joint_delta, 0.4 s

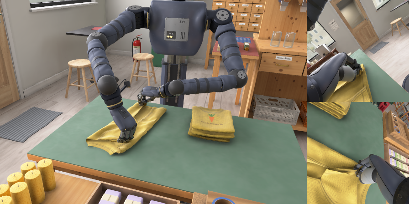R joints 74 25 -93 51 103 -58 -43, 641 -170 32, -15 -20 -97, 42 87 -25, 0, tips 15 52 120, 27 57 126, 4 52 123, -12 50 122, -28 52 109. L joints 42 18 -77 94 99 -49 -61, 311 -133 28, -23 -37 -90, 32 85 -43, 0, tips 11 -54 119, 22 -54 125, 2 -59 127, -12 -49 122, -27 -51 109. Torso joints 696. Base. Camera 1471 15 583, -90 -8 -43, -11 99 3

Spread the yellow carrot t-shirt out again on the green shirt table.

R456548564540545557432515t501478505i495503499m500509502r500512500l500511500 L517506484520464506553514t504524506i499492500m502498498r500489499l500489500 B500500500
